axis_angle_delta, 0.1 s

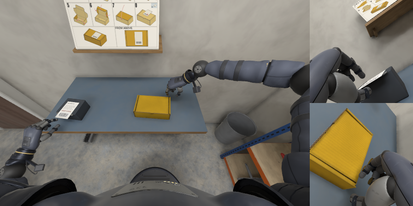R 563 -110 959, 12 -4 -99, 13 99 -2, 21, tips 15 22 124, 15 72 125, 6 43 75, -10 40 66, -21 39 59. L 380 517 936, 87 -14 -47, -46 8 -88, 10, tips 15 -29 124, 15 -64 126, 6 -44 75, -10 -40 66, -22 -39 60. Base. Head 0 52. Camera 125 0 1435, 62 0 -79, 0 -100 0

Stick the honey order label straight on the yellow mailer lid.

right position: 0.0 0.0 0.0; gripper: 2.1; thumb: 0.0 0.0 0.0; index: 0.0 0.0 0.0; middle: 0.0 0.0 0.0; ring: 0.0 0.0 0.0; little: 0.0 0.0 0.0
left position: 0.1 0.4 -0.2; rotation: 0.04 -0.42 0.90 0.9; gripper: 1.0; thumb: 0.0 0.0 0.0; index: 0.0 0.0 0.0; middle: 0.0 0.0 0.0; ring: 0.0 0.0 0.0; little: 0.0 0.0 0.0
base: 0.0 0.0 0.0
head: 0.1 0.0
